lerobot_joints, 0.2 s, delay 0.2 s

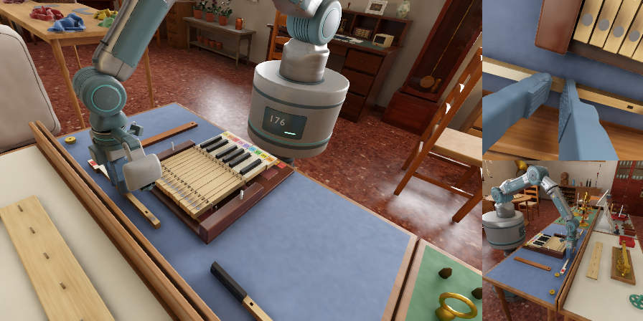R joints 26 62 80 0 38 -7, 611 -283 750, 1 -1 -100, 31 95 0, 16. Torso joints 183. Base. Camera 920 119 1196, -76 -25 -60, -39 92 10
{"j1.pos": 25.9, "j2.pos": 61.5, "j3.pos": 79.8, "j4.pos": -0.2, "j5.pos": 38.0, "j6.pos": -7.4, "grip.pos": 17, "t1.pos": 183.4, "forward.pos": 0.0, "left.pos": 0.0, "turn_left.pos": 0.0}

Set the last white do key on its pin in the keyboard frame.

{"j1.pos": 25.7, "j2.pos": 60.0, "j3.pos": 81.0, "j4.pos": -0.1, "j5.pos": 38.5, "j6.pos": -7.6, "grip.pos": 17, "t1.pos": 183.4, "forward.pos": 0.1, "left.pos": 0.0, "turn_left.pos": 0.0}
